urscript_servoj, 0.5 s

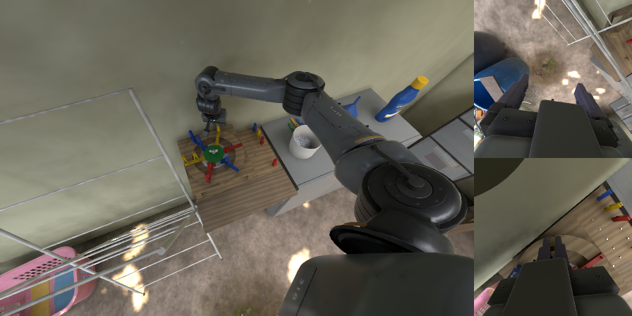R joints 68 47 -74 70 -80 -33 170, 581 -444 167, 16 -30 -94, -88 -47 0, 11. L joints 167 46 -126 128 -82 53 159, 320 250 554, 0 0 -100, 0 -100 0, 94. Torso joints 529. Base. Head -55 62. Camera 197 -53 836, 27 -39 -88, -82 -58 0
servoj([1.1828, 0.8234, -1.2971, 1.2193, -1.4031, -0.5812, 2.9704]) # right
rq_move(225) # right
servoj([2.9163, 0.7997, -2.2008, 2.2386, -1.4357, 0.9298, 2.7745]) # left
rq_move(0) # left
set_torso([0.529])
set_base([0.000, 0.000, 0.0000])
set_head([-0.9555, 1.0773])

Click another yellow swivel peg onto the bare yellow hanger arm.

servoj([1.1562, 0.8147, -1.3037, 1.2025, -1.3611, -0.5876, 2.9525]) # right
rq_move(255) # right
servoj([2.9190, 0.8001, -2.2020, 2.2383, -1.4393, 0.9317, 2.7704]) # left
set_base([0.000, 0.000, 0.0001])
